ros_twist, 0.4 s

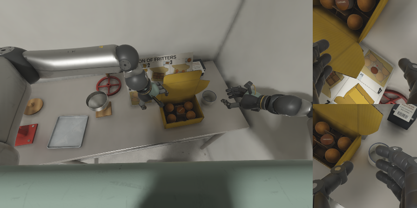R 488 -367 1046, 60 45 -66, 69 -71 13, 34, tips 0 -27 145, 23 24 146, 0 24 146, -23 24 146. L 482 2 1052, 26 -23 -94, -54 77 -34, 106, tips 0 63 145, 23 -61 147, 0 -60 147, -23 -61 147. Base. Camera 122 -3 1615, 51 -1 -86, -2 -100 0

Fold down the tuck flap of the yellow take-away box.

right_twist: {linear: {x: 0.000, y: -0.001, z: 0.000}, angular: {x: 0.00, y: 0.00, z: 0.00}}
right_gripper: {position: 0.034}
right_thumb: {thumb_x: 0.000, thumb_y: 0.000, thumb_z: 0.000}
right_index: {index_x: 0.000, index_y: 0.000, index_z: 0.000}
right_middle: {middle_x: 0.000, middle_y: 0.000, middle_z: 0.000}
right_ring: {ring_x: 0.000, ring_y: 0.000, ring_z: 0.000}
left_twist: {linear: {x: 0.025, y: 0.026, z: 0.035}, angular: {x: -0.76, y: 0.51, z: 0.46}}
left_gripper: {position: 0.080}
left_thumb: {thumb_x: 0.000, thumb_y: -0.019, thumb_z: 0.001}
left_index: {index_x: 0.000, index_y: 0.034, index_z: 0.000}
left_middle: {middle_x: 0.000, middle_y: 0.033, middle_z: 0.000}
left_ring: {ring_x: 0.000, ring_y: 0.035, ring_z: 0.000}
cmd_vel: {linear: {x: 0.000, y: 0.000}, angular: {z: 0.000}}
